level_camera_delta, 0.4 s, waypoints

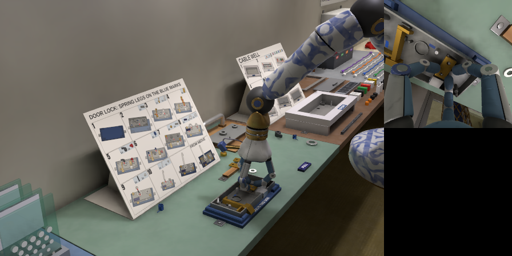R 155 580 1030, -7 100 -4, 56 7 82, 21, tips 0 -25 133, 15 9 132, -11 8 132. Base. Camera 1426, -1 36 93, 100 2 0

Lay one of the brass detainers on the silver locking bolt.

R500501500500500500497t500502499i500499500m500499500
